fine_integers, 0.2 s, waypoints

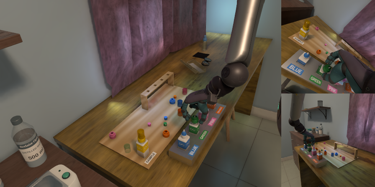R 402 49 103, 0 0 -100, 100 0 0, 36, tips 14 21 125, 24 72 125, 7 72 125, -10 41 66, -22 39 59. Base. Camera 157 647 635, 54 -65 -54, -81 -59 -9
40203,4879,10268,-22201,-22218,56,3627,1450,2085,12457,2358,7204,12493,660,7220,12508,-999,4053,6607,-2153,3950,5917,0,0,0

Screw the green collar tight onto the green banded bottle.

40192,4757,10279,-17204,-26273,44,2607,1450,2685,12457,2358,6804,12493,660,6720,12508,-1004,4076,6567,-2127,3951,5847,39,25,0
